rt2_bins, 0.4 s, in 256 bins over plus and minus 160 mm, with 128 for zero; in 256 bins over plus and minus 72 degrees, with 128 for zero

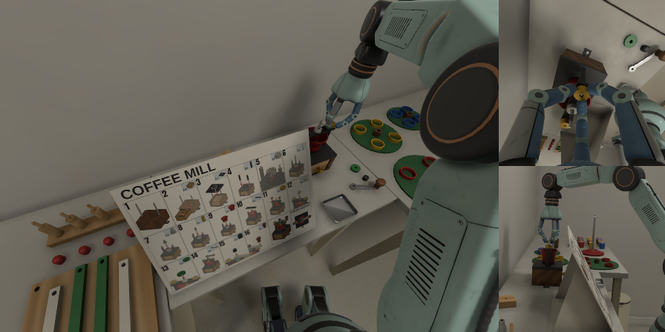R 519 -54 176, -5 12 -99, -97 -26 2, 21, tips 0 -19 147, 16 9 147, -16 9 147. Camera 52 209 557, 61 0 -79, -1 -100 0

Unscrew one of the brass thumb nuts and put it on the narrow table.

0 128 128 128 128 128 128 249 128 136 123 117 122 120 144 119 119
